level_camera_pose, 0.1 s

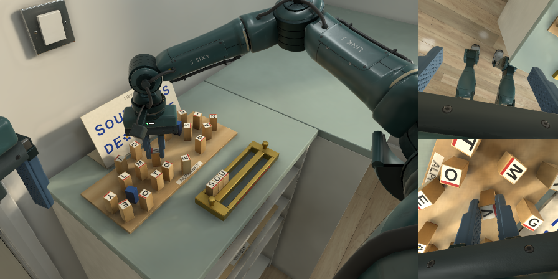R -114 508 530, 1 100 0, -99 1 -13, 19. L -200 275 158, 0 100 0, 39 0 92, 110. Base. Camera 558, 2 66 75, 100 -3 0
R472627382501600500401501487019 L450569289500600500539500592110 B500500500

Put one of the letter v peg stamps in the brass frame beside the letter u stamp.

R472626382501600500401501487015
